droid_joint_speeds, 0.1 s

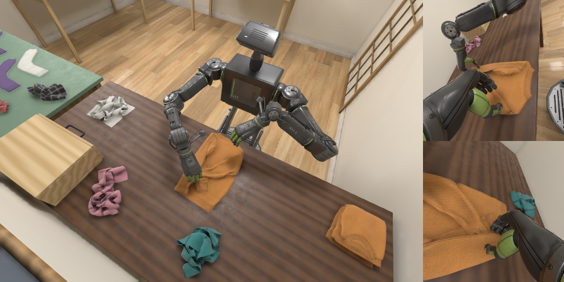R joints 78 18 -61 70 77 -77 -14, 583 -29 49, -5 -6 -100, 50 86 -8, 36, tips 15 21 124, 21 72 125, 3 73 125, -12 73 122, -27 74 109. L joints 81 49 -55 135 85 -83 33, 347 93 128, 0 0 -100, -63 78 0, 37, tips 15 -21 124, 21 -73 125, 4 -73 125, -12 -73 122, -28 -75 109. Torso joints 245. Base. Camera 899 189 886, -51 -23 -83, -48 88 5

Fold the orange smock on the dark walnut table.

[0.09, -0.06, 0.02, 0.01, 0.01, -0.08, 0.08, 0.62, 0.000, 0.000, 0.000, 0.000, 0.000, 0.000, 0.000, 0.000, 0.000, 0.000, 0.000, 0.000, 0.000, 0.000, 0.000, 0.00, 0.00, 0.00, 0.00, 0.00, 0.00, 0.00, 0.62, 0.000, 0.000, 0.000, 0.000, 0.000, 0.000, 0.000, 0.000, 0.000, 0.000, 0.000, 0.000, 0.000, 0.000, 0.000, 0.000, 0.000, 0.000, 0.00]
